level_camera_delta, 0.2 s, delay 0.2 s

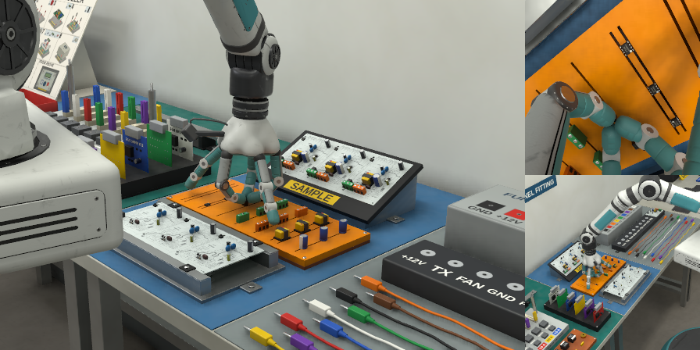R -26 479 1223, -5 100 -5, 73 7 68, 4, tips 0 -10 133, 107 -35 134, 7 8 133, -7 8 133, -106 -35 135. Base. Camera 488, 0 33 94, 100 -1 0

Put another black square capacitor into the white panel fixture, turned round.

R500483500500500500496t500501499i498501501m498498498r502499499l498500498
